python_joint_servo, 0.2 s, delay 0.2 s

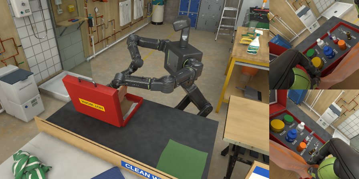R joints 105 10 -104 97 71 -95 125, 499 -13 185, 3 5 -100, 78 -62 -1, 0, tips 13 35 125, 23 50 125, 6 51 125, -10 43 56, -22 42 51. L joints 92 29 -91 61 110 -59 -25, 628 119 187, -7 -5 -100, -61 79 1, 0, tips 14 -37 123, 23 -49 125, 6 -51 123, -10 -43 56, -22 -42 51. Torso joints 410. Base. Camera 829 1225 996, -27 -79 -56, -95 31 1
right.servo_j([1.828, 0.168, -1.821, 1.685, 1.244, -1.659, 2.187])
right.gripper.move(0.000)
right.move_thumb(0.013, 0.035, 0.125)
right.move_index(0.023, 0.050, 0.125)
right.move_middle(0.006, 0.051, 0.125)
right.move_ring(-0.010, 0.043, 0.056)
right.move_little(-0.022, 0.042, 0.051)
left.servo_j([1.604, 0.507, -1.582, 1.058, 1.923, -1.025, -0.429])
left.gripper.move(0.000)
left.move_thumb(0.014, -0.037, 0.123)
left.move_index(0.023, -0.049, 0.125)
left.move_middle(0.006, -0.051, 0.123)
left.move_ring(-0.010, -0.043, 0.056)
left.move_little(-0.022, -0.042, 0.051)
torso.move(0.410)
base.move(0.000, 0.000, 0.000)

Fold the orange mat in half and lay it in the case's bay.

right.servo_j([1.827, 0.170, -1.820, 1.687, 1.242, -1.658, 2.191])
right.move_thumb(0.017, 0.059, 0.116)
right.move_index(0.020, 0.039, 0.121)
right.move_middle(0.005, 0.042, 0.120)
left.servo_j([1.604, 0.508, -1.583, 1.061, 1.921, -1.023, -0.426])
left.move_thumb(0.017, -0.052, 0.118)
left.move_index(0.020, -0.038, 0.121)
left.move_middle(0.006, -0.047, 0.121)
left.move_ring(-0.011, -0.043, 0.056)
left.move_little(-0.022, -0.041, 0.051)
